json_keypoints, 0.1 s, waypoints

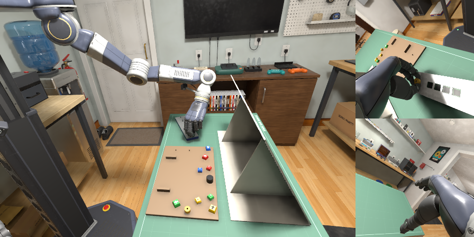R 485 -236 250, 64 -5 -77, 76 -5 64, 96, tips 15 -12 123, 21 106 124, 4 106 125, -13 107 122, -28 104 102. L 489 361 33, 0 0 -100, 13 99 0, 4, tips 14 -40 123, 24 -62 125, 6 -55 124, -10 -43 56, -22 -42 51. Base. Camera 734 -234 471, -40 77 -49, 90 43 -7
{"right": {"points": [407.9, -230.5, 341.8, 440.5, -232.9, 212.6, 529.2, -239.2, 287.1], "thumb": [15.0, -12.1, 123.0], "index": [21.1, 105.7, 124.2], "middle": [4.0, 106.4, 125.3], "ring": [-12.5, 106.7, 121.6], "little": [-28.1, 104.4, 102.2]}, "left": {"points": [489.4, 361.3, 153.0, 491.0, 373.3, 33.0, 487.8, 349.4, 33.0], "thumb": [14.3, -39.6, 123.1], "index": [24.0, -62.3, 125.4], "middle": [5.7, -55.1, 123.7], "ring": [-9.9, -43.1, 55.5], "little": [-21.7, -41.8, 50.7]}, "base": [0.0, 0.0, 0.000]}

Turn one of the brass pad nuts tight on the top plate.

{"right": {"points": [407.7, -231.4, 341.8, 440.2, -233.5, 212.6, 528.9, -240.0, 287.1], "thumb": [14.9, -12.0, 123.1], "index": [21.1, 105.6, 124.3], "middle": [3.9, 106.3, 125.3], "ring": [-12.6, 106.7, 121.6]}, "left": {"points": [490.0, 359.8, 154.8, 491.5, 369.9, 34.8, 488.9, 350.1, 34.7], "thumb": [14.3, -43.8, 121.6], "index": [23.2, -57.3, 124.3], "middle": [5.5, -54.2, 123.4], "ring": [-10.1, -42.5, 55.9], "little": [-21.3, -41.8, 50.7]}, "base": [0.5, 0.0, -0.001]}
